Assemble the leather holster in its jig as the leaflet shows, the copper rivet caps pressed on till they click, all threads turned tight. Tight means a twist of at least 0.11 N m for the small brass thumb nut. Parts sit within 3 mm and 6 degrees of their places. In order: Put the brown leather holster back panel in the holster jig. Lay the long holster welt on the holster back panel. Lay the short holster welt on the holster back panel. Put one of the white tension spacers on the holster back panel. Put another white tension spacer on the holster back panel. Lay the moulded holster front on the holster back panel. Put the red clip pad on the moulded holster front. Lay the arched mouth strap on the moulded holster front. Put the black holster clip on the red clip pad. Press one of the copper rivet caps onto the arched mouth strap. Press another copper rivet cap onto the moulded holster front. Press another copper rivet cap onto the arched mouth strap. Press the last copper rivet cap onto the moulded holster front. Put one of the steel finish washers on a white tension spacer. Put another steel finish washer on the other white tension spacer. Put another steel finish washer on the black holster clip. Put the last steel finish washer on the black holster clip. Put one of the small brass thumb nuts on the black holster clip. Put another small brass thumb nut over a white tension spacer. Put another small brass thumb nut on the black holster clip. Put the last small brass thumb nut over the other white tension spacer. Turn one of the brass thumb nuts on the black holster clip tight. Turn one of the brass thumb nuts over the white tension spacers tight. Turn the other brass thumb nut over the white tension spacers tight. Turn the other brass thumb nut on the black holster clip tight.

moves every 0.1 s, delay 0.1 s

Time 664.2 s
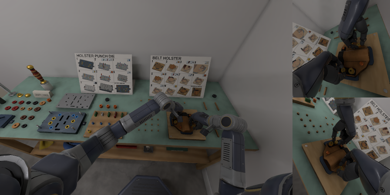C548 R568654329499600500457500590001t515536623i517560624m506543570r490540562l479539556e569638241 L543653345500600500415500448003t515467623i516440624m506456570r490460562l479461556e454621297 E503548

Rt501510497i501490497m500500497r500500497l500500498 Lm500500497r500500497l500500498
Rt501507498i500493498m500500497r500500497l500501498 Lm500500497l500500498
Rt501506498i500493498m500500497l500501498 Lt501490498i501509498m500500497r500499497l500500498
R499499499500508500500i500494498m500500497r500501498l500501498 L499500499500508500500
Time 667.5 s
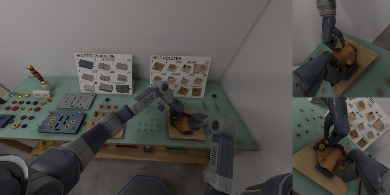C548 R568653329500600500495500600006t517533623i515564624m507545563r490543556l478542551e554640238 L543652345500600500404500528001t514464623i516440625m506455563r490457556l478458551e460608306 E503548

Lt500502500i500498500
R499500499500496500500 L499500497499494500500t500503500i500497500
R500500500500488500500 L499500497500475501500t500506500i500496500m500500501r500501501l500500501
R501499500500481500500 L499499498500458500500t501507501i500494500m500502504r500502503l500501504
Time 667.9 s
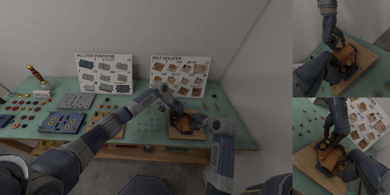C548 R567653329499600500489500599006t517533623i516563624m507545563r490543556l478542551e556640238 L543653345500600500402500518006t514467623i515436625m506455563r490457556l478458551e459610306 E503548

R500499499500478500500 L500498498500453499500t501506501i500496500m500501503r500501503l500501503
R499499499501478500500 L500498499500453500500m500501507r500501506l501502505e493517484
R500499499501485500500 L500499499501468500500m500500506r500501505l500501503
Ri501500500 L501499500501488499500t500501500m500500502r500500504l500500503
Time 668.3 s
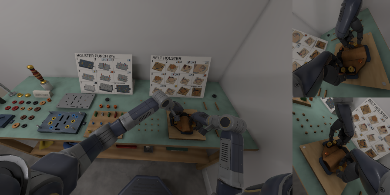C548 R568653329500600500459500591006t517533623i516562624m507545563r490543556l478542551e566638241 L543652344500600500412500452014t515473624i516431625m506457569r490459561l478460556e453620298 E503548

L500499499m500500502r500500502l500500502
R499500499500500500500 L499499499500500500500i499500500m500500502r500500502
hold
R499499499i499501500 Lm500500502l501500501
Lm500499502r500501501
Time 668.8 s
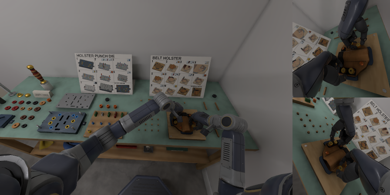C548 R568653329500600500457500590006t517532623i516563624m507545563r490543556l478542551e568638241 L543652344500600500415500448014t514474624i515432625m506457573r490459565l478460559e453621297 E503548

hold
Ri500499500
hold
hold
R499500499
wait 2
R500499500t500498500i500502500m500500501r500499501 L499497499
Rt499495501i499504501m500500502r500500503l500500503 L499495499
Rt499494501i500505501m500499507r500499504l501498505 L499494499
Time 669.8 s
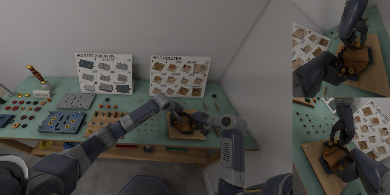C548 R568653330500600500457500590007t517532623i516563624m507545563r490543556l478542551e568638241 L543652344500600500415500448015t514474624i515432625m506456574r490460566l479460559e453620297 E503548

Rt499495501i500504501m500501507r500499503l501497504 L499494499
Rt499496501i500502500m500499507r500498506l500498504 L499494499
R499498499i499501500m500500505l500499504 L499493499t500498500i500503500
R499490499r500499505l500500503 L499493498t501494499i501505499m500500499
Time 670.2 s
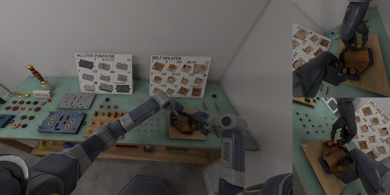C548 R568653330500600500457500590015t516526624i516568625m507544570r490541561l479539556e568638241 L543650344500600500415500448015t514474624i515432625m506456574r490460566l479460559e453620298 E503548

R499483499500498500500t500504500i500497500m500500502l501500502 L499494497500499500500t500498500i500502500m499500500
R500485501500486500500t500507499i501495499r500500501e534489510 L499496495500494500500t501493498i501507498m500500499r500499499
R502491504500473500500t500503500i500497500 L500497493500490500500t500501501i500500501m500500501r500499500
R504496506500464500500t500506499i500494499 L500499492500489500500t501495499i501505499m500500499r500500499
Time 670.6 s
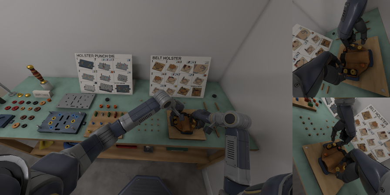C548 R568648330500600500449500586012t515528624i515566625m507543574r490540566l479539559e577636244 L543647343500600500417500444008t515470624i516436625m506456574r490460566l479460559e454620298 E503548

R504498506500460500500t501514496i502487496m500500497r500500497l500500498 L499499491500489500500t499503501i499497501m500500501r500500501
R503499507500459500500t500502500i500498500m499500500r499500500l500500499 L499499491500489500500t500503500
R503499507500459500500t499494502i499506502r500500501l500500501 L499500491500489500500
R503499506500459501500t499491502m500500502 L499500491500489501500
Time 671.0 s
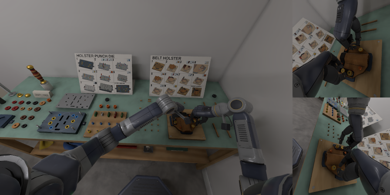C548 R570647333500600500410500543000t516538622i517557623m506543572r490540564l479539558e594625255 L543647340501600500428500431008t515470624i515436625m506456574r490460566l479460559e454622295 E503548

R503499506500459501500l500500501 L499499492500490501500
R503499507501459500500t500498500e513467539 L499499493500492500500
R502499506501462500500e514462536 L499499494500494500500
R501499503500477500500e509473522 L499499496500497500500
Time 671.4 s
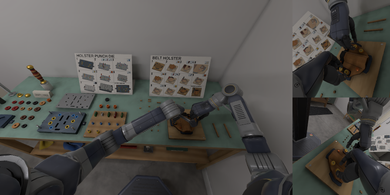C548 R572647336500600500402500480010t515529624i515565626m506543574r490540566l479539560e601612272 L543647337500600500439500421011t515472624i515435625m506456575r490460566l479460559e456623293 E503548

hold
hold
hold
hold
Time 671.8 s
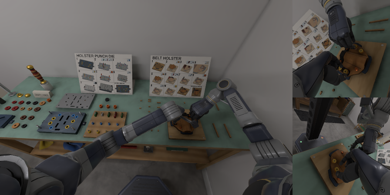C548 R572647337499600500408499461011t515528624i515565626m506543574r490540566l478539560e604605277 L543647336500600500441500419011t515472624i515435625m506456575r490460566l479460559e457624292 E503548

R499499500
hold
hold
R500505500t500499500i499502500 L499503498t500502500i500498500
